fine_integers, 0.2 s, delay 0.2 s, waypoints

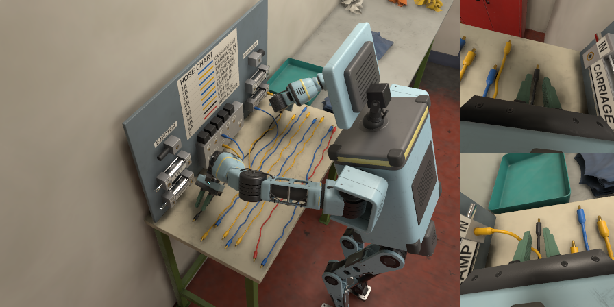R 608 -392 47, 19 -74 -65, -98 -17 -10, 24. L 616 355 44, 5 77 -64, 100 -4 2, 22. Base. Camera -133 1167 1489, 40 -56 -72, -85 -53 -6
60840,-39248,4666,18734,-16422,9534,2407,61645,35520,4447,-17407,-16831,-8369,2208,0,0,0

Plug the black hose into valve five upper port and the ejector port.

61060,-40174,3668,18837,-16297,9572,2470,61717,36517,3546,-17418,-16820,-8378,2208,58,-6,1
